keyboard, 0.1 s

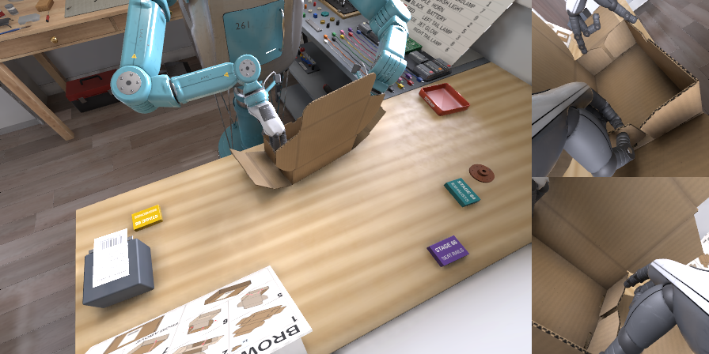R 5 559 462, 6 99 -12, 43 -13 -89, 88, tips 11 -27 116, 15 109 122, 6 43 74. L 210 592 539, 4 99 11, 76 -10 64, 0, tips 18 -37 107, 19 -51 107, 6 -45 61. Base. Camera 1369, -4 84 54, 100 4 0

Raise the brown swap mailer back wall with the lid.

R> a1 f2 x2
